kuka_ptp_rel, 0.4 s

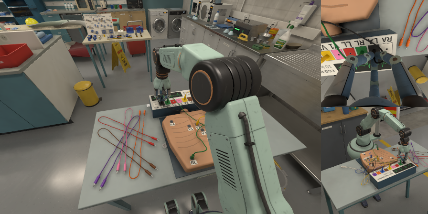R joints -7 29 69 -1 71 -46, 566 68 118, 0 1 -100, 61 80 1, 2, tips 0 -9 147, 8 4 147, -8 4 147. Torso joints 186. Base. Head -13 46. Camera 54 192 587, 68 -16 -72, -22 -97 0

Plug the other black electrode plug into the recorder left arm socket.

PTP_REL {A1 0.05, A2 -0.72, A3 -0.65, A4 0.02, A5 1.30, A6 -0.08}
GRIP(0.1)
